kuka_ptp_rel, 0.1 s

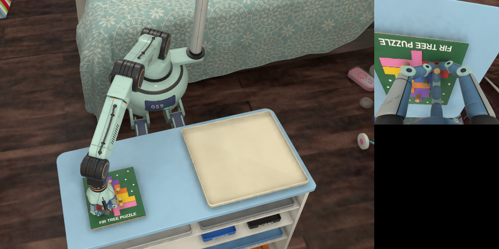R joints 30 52 52 6 64 81, 563 -335 35, 1 -2 -100, -38 -92 2, 8, tips 0 -11 146, 11 6 146, -11 6 146. Torso joints 117. Base. Camera 1436 -276 1453, -63 18 -75, 27 96 1

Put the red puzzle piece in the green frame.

GRIP(0.0)
SET_thumb({thumb_x 0.0, thumb_y -5.6, thumb_z 3.8})
SET_index({index_x 7.0, index_y 3.0, index_z 4.0})
SET_middle({middle_x -6.3, middle_y 4.6, middle_z 5.0})
